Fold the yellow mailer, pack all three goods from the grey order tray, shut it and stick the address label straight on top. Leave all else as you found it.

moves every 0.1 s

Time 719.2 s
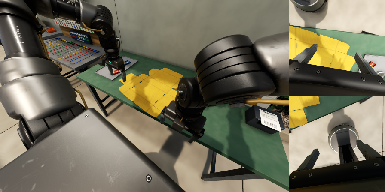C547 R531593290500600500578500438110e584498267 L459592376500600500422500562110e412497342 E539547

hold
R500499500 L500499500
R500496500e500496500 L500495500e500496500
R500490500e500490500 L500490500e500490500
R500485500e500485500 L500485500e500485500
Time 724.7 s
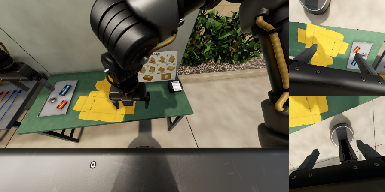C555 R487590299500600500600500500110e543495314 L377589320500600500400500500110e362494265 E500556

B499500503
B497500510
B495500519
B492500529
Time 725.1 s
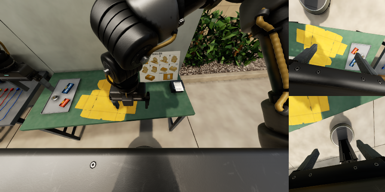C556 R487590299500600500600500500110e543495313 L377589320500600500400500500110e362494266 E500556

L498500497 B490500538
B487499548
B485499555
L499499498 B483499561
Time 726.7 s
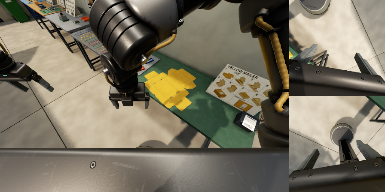C555 R487590299500600500600500500110e545495314 L377589320500600500400500500110e363494269 E500556

B481499566
R502500501 B484499560
B486499553
L502500502 B488499547
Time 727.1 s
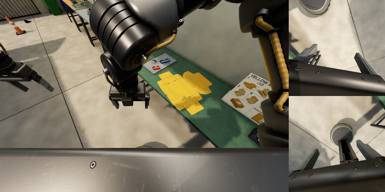C555 R487590299500600500600500500110e544495314 L377589320500600500400500500110e363494267 E500556

B489499538
B492499528
L501500501 B495499518
R502500501 B498499510
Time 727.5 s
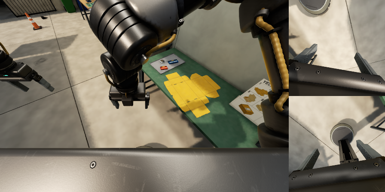C555 R487590299500600500600500500110e543495315 L377589320500600500400500500110e362494266 E500556

L503500503 B502499504
L502500503 B509499501
B518499501
B528500502
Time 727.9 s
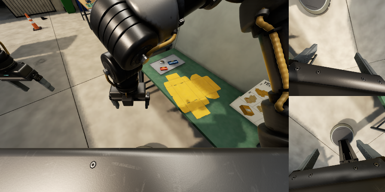C555 R487590299500600500600500500110e542496314 L377589321500600500400500500110e362494264 E500556

R500501504 B536500505
B543500505
B551500503
B557500503
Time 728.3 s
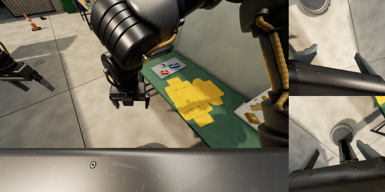C555 R487590299500600500600500500110e543495311 L377589320500600500400500500110e362494262 E500556

B562500503
B567500503
B570501503
B573501503
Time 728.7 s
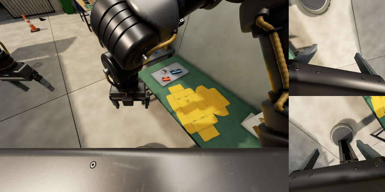C555 R487590299500600500600500500110e543495310 L377589320500600500400500500110e362494262 E500556

B574501502
B575501500
B573501500
B571500500
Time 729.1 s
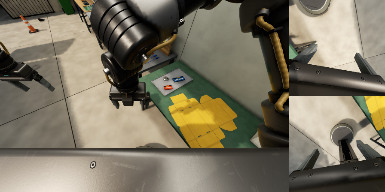C555 R487590299500600500600500500110e543495310 L377589320500600500400500500110e362494261 E500556

B568500499
B564500500
B559500501
B552500500
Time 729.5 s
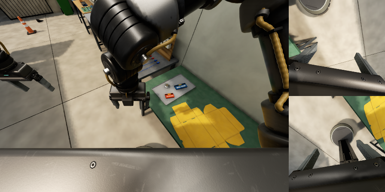C556 R487590299500600500600500500110e543495310 L377589320500600500400500500110e362494261 E500556

B545500500
B537500500
B529500500
B521500500
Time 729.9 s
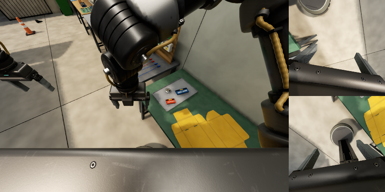C556 R487590299500600500600500500110e543495312 L377589320500600500400500500110e362494263 E500556

B512500500
B504500498
B498500491
B496500481
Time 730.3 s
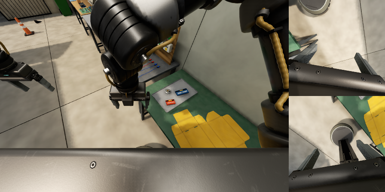C555 R487590299500600500600500500110e543495314 L377589320500600500400500500110e362494264 E500556

B494501470
R502500501 L502499502 B492501460
B491501451
R502500501 L502500502 B490501444
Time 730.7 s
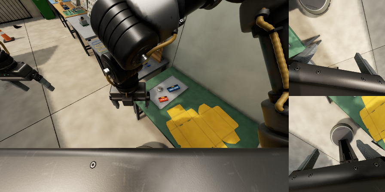C555 R487590299500600500600500500110e541495315 L377589320500600500400500500110e361494262 E500556

B488501436
L501499499 B486501431
B485501425
R501500499 L501499499 B484501420
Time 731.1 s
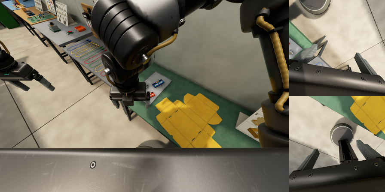C555 R488590299500600500600500500110e540495316 L378589321500600500400500500110e361494262 E500556

L501500500 B484502417
R501500500 B483502415
B484502416
B484502417
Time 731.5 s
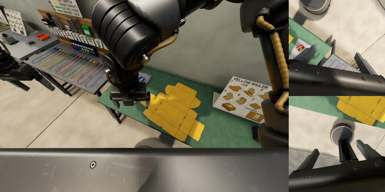C555 R488590299500600500600500500110e540495316 L378589321500600500400500500110e361494262 E500556

B484502419
B484502421
B485501426
B487501433
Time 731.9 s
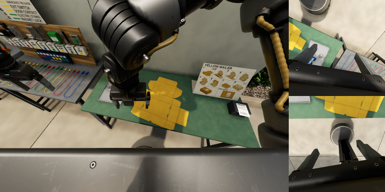C555 R488590299500600500600500500110e543495314 L378589321500600500400500500110e362494265 E500556

B488501438
R499500500 B490501445
B492501455
L499500499 B493501463
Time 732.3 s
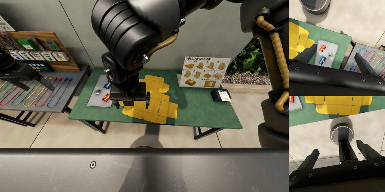C555 R488590299500600500600500500110e542495315 L378589321500600500400500500110e362494264 E500556

R499500500 B495501473
B497501484
R498500500 L498500499 B499501493
R498500500 L498501499
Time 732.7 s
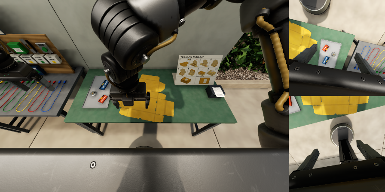C555 R487590299500600500600500500110e543495314 L377589320500600500400500500110e362494265 E500556

hold
hold
hold
B500500500
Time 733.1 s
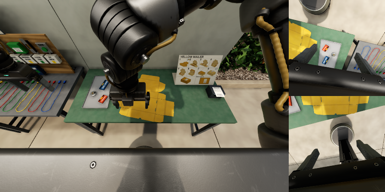C555 R487590299500600500600500500110e543495314 L377589320500600500400500500110e362494265 E500556

L500500500
L497501500501501500500
L493502501502502499500
L488504501504503498500
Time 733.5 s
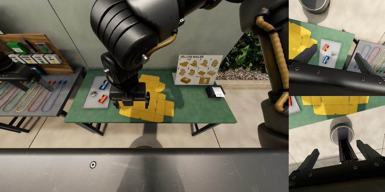C555 R487590299500600500600500500110e543495314 L376589320501600502400501502110e361495264 E500556

L484506501506504497500
L480509501507506497500e485514480
L476512502509508497500e484518478
L474516502510510497500e481523476
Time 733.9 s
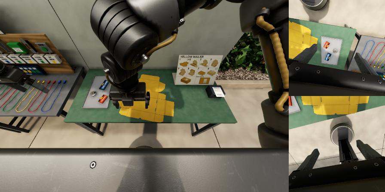C555 R487590299500600500600500500110e543495314 L368593321506599511401504510110e356500257 E500556

L473522503511512498500
L474527503513513498500
L476535504513515499500
L480540507514517500500e480551479
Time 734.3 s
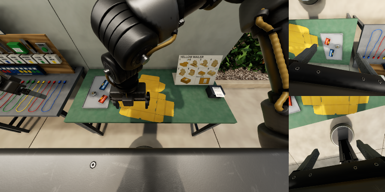C555 R487590299500600500600500500110e543496314 L358604322512596526404504529110e347514247 E500556

L486547510514519502500e482556483
L495552514515521503500e485563489
L504557520515524505500e489566498
Re499499500 L515561526514526507500e494569507
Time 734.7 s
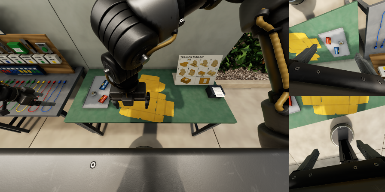C555 R487590299500600500600500500110e543496314 L357624328518590539417492555110e341537243 E500556

L526562532514528509500e498568518
L538561538514531511500e505566526
L549556544515534513500e511562536
L559549548515536516500e517556545
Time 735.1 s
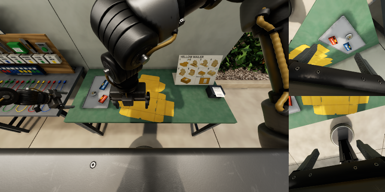C555 R487590299500600500600500500110e543495314 L372647343523585547448470580110e343562252 E500556

L567542552516538519500e522548552
L573534555516540522500e528539560
L575525556516541524500e532528563
L576516555517541526500e537519565
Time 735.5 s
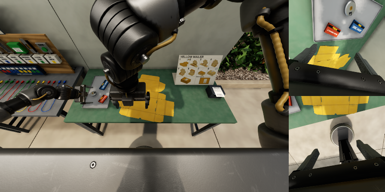C555 R487590299500600500600500500110e543495314 L399659363526582551506446584110e352578273 E500556

L576509550516541527500e540509565
L574504544515541526500e542500563
L567499539513540525500e543492560
L557496533512537524500e541484553
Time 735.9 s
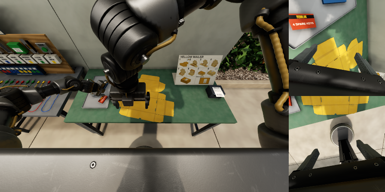C555 R487590299500600500600500500110e543495314 L425661380526581553563444554110e368579297 E500556

L549492531512535523500e540479548
L541489529511533523500e538477541
L532486528511529522500e536475536
L526484526510526521500e533474530
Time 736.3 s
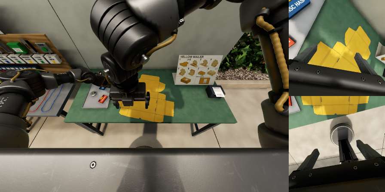C555 R487590299500600500600500500110e543495314 L440657391524581554592463513110e382571314 E500556

L519483524510522520500e531474526
L515483521509519518500e525477519
L511485519508516515500e523479516
L508487515506513512500
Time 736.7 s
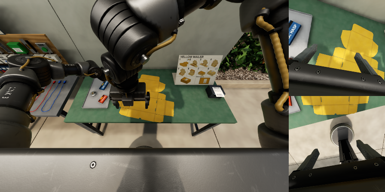C555 R487590299500600500600500500110e543495314 L446651399520579557598485486110e393562322 E500556

L504490512504509509500
L502493507503505506500
hold
hold
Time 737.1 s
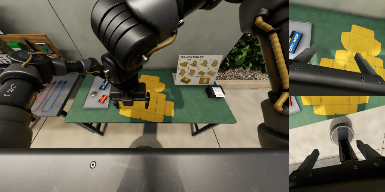C555 R487590299500600500600500500110e543496314 L447649402518579559598492480110e396559324 E500556

L500500500
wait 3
R498501503500504501500
R494502509499510504500
R489505518497519507500
